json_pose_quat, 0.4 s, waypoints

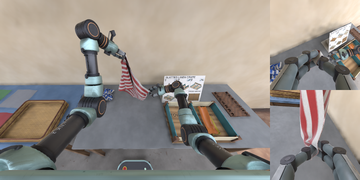R 645 -130 247, 29 75 -60, 95 -20 22, 0, tips 0 -6 146, 12 4 148, -12 4 147. L 669 76 571, 50 -48 -72, -56 -81 15, 0, tips 0 6 146, 12 -1 146, -12 0 146. Base. Head 0 48. Camera 132 0 852, 67 0 -74, 0 -100 0
{"right": {"position": [0.645, -0.130, 0.247], "rotation": [0.198, -0.662, -0.601, -0.403], "gripper": 0.000, "thumb": [0.000, -0.006, 0.146], "index": [0.012, 0.004, 0.148], "middle": [-0.012, 0.004, 0.147]}, "left": {"position": [0.669, 0.076, 0.571], "rotation": [0.178, 0.892, -0.250, 0.332], "gripper": 0.000, "thumb": [0.000, 0.006, 0.146], "index": [0.012, -0.001, 0.146], "middle": [-0.012, 0.000, 0.146]}, "base": [0.000, 0.000, 0.000], "head": [-0.001, 0.838]}

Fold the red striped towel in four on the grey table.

{"right": {"position": [0.643, -0.157, 0.265], "rotation": [0.135, -0.669, -0.626, -0.378], "thumb": [0.000, 0.025, 0.126], "index": [0.012, -0.024, 0.132], "middle": [-0.012, -0.021, 0.133]}, "left": {"position": [0.663, 0.107, 0.544], "rotation": [0.112, 0.864, -0.357, 0.337], "thumb": [0.000, -0.024, 0.125], "index": [0.012, 0.021, 0.132], "middle": [-0.012, 0.022, 0.132]}}
